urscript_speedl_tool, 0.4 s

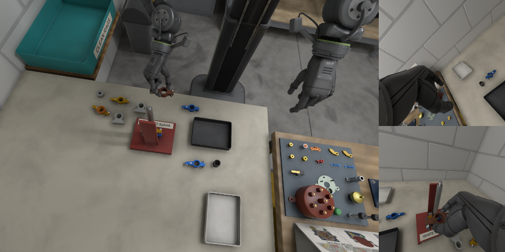R -26 539 350, 33 87 -37, -73 -1 -68, 13, tips 12 21 104, 12 57 105, 5 37 53, -8 34 48, -18 34 43. L 297 388 248, 0 100 0, 11 0 99, 26, tips 12 -13 105, 13 -65 105, 5 -37 62, -9 -34 56, -18 -33 50. Base. Camera 748, 10 91 39, 99 -11 0

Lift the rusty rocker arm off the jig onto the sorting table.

speedl(in_tool([-0.134, -0.038, 0.181, 0.00, 0.00, 0.00]), a=5) # right
rq_move(255) # right
set_thumb([0.000, 0.000, 0.000]) # right
set_index([0.000, 0.000, 0.000]) # right
set_middle([0.000, 0.000, 0.000]) # right
set_ring([0.000, 0.000, 0.000]) # right
set_little([0.000, 0.000, 0.000]) # right
speedl(in_tool([0.000, -0.001, 0.001, 0.00, 0.00, 0.00]), a=5) # left
rq_move(174) # left
set_thumb([0.000, 0.000, 0.000]) # left
set_index([0.000, 0.000, 0.000]) # left
set_middle([0.000, 0.000, 0.000]) # left
set_ring([0.000, 0.000, 0.000]) # left
set_little([0.000, 0.000, 0.000]) # left
set_base([0.000, 0.000, 0.000])
